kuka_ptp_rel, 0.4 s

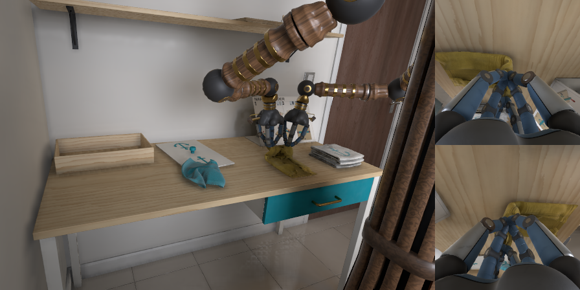R joints 48 57 -99 102 61 -80 -78, 620 -112 84, 1 17 -98, -70 70 12, 1, tips 0 -7 179, 11 0 178, -1 14 179, -8 3 181. L joints 34 56 -95 97 60 -80 -71, 628 5 90, 1 -17 -98, 71 69 -11, 1, tips 0 10 180, 10 1 179, -1 -11 179, -13 -3 181. Torso joints 490. Base. Camera -416 814 498, 85 -42 -32, -42 -90 7

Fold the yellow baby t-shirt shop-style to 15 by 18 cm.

R: PTP_REL {A1 2.07, A2 -0.65, A3 -1.73, A4 4.08, A5 -1.44, A6 -0.94, A7 2.37}
R: GRIP(0.0)
L: PTP_REL {A1 2.69, A2 -0.54, A3 -2.51, A4 5.09, A5 -1.39, A6 -0.77, A7 2.99}
L: GRIP(0.0)
